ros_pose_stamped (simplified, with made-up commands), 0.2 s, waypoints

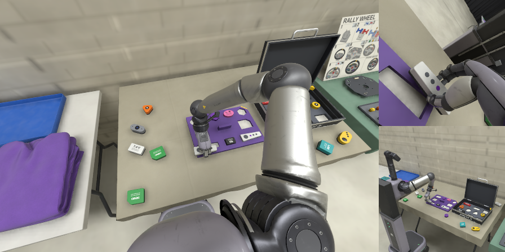R 358 -151 53, 0 1 -100, -100 2 0, 27, tips 13 19 104, 20 58 105, 5 59 105, -8 35 48. Base. Head -14 57. Camera 119 -19 663, 52 -13 -84, -25 -97 0
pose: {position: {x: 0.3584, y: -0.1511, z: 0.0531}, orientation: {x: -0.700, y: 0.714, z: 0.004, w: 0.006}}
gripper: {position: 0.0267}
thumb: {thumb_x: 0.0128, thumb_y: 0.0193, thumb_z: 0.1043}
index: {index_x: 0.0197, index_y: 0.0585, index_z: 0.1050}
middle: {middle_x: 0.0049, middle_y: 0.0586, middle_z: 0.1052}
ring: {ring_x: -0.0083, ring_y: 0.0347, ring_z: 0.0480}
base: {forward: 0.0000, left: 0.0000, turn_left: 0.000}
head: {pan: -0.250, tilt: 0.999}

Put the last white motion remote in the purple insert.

pose: {position: {x: 0.3814, y: -0.1777, z: 0.0466}, orientation: {x: -0.729, y: 0.685, z: 0.003, w: 0.002}}
gripper: {position: 0.0119}
thumb: {thumb_x: 0.0144, thumb_y: 0.0360, thumb_z: 0.1002}
index: {index_x: 0.0188, index_y: 0.0501, index_z: 0.1030}
middle: {middle_x: 0.0053, middle_y: 0.0511, middle_z: 0.1021}
ring: {ring_x: -0.0083, ring_y: 0.0352, ring_z: 0.0476}
base: {forward: 0.0000, left: -0.0001, turn_left: 0.000}
